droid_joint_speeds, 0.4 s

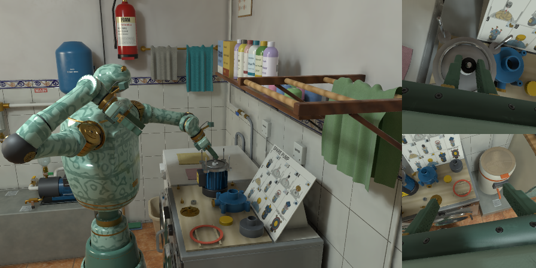R joints 45 100 20 141 -100 100 7, 313 -302 477, 73 15 -67, 28 -95 10, 110. L joints 75 41 -73 125 92 -137 -36, 489 203 212, 57 24 -78, 38 -92 -1, 25. Torso joints 372. Base. Camera 767 -1378 797, -21 94 -28, 98 21 0

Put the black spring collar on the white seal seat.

[0.00, 0.00, 0.00, 0.00, 0.00, 0.00, 0.00, 0.00, -0.06, 0.00, -0.01, -0.01, -0.10, 0.05, -0.04, 1.00, 0.000, 0.000, 0.000, 0.000]
